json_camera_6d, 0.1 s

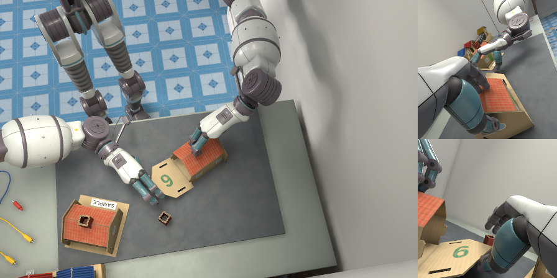R -167 155 1250, 56 64 52, 35 39 -85, 64, tips 20 16 153, 30 100 155, 6 100 154. L -4 2 1248, -21 47 86, 76 -48 44, 69, tips 21 -14 153, 30 -103 154, 5 -104 154. Base. Camera 2147, 3 -36 -93
{"right": {"position": [-0.167, 0.155, 1.250], "rotation": [0.746, -0.666, 0.009, 0.354, 0.385, -0.852], "gripper": 0.064, "thumb": [0.020, 0.016, 0.153], "index": [0.030, 0.100, 0.155], "middle": [0.006, 0.100, 0.154]}, "left": {"position": [-0.004, 0.002, 1.248], "rotation": [-0.616, -0.745, 0.257, 0.760, -0.475, 0.443], "gripper": 0.069, "thumb": [0.021, -0.014, 0.153], "index": [0.030, -0.103, 0.154], "middle": [0.005, -0.104, 0.154]}, "base": [0.000, 0.000, 0.000]}

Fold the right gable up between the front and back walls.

{"right": {"position": [-0.145, 0.134, 1.231], "rotation": [0.691, -0.720, -0.053, 0.372, 0.418, -0.829], "gripper": 0.064, "thumb": [0.021, 0.016, 0.153], "index": [0.030, 0.100, 0.154], "middle": [0.006, 0.100, 0.154]}, "left": {"position": [-0.004, 0.005, 1.254], "rotation": [-0.615, -0.747, 0.252, 0.764, -0.486, 0.425], "gripper": 0.069, "thumb": [0.021, -0.014, 0.153], "index": [0.030, -0.102, 0.154], "middle": [0.005, -0.103, 0.155]}, "base": [0.000, 0.000, 0.000]}
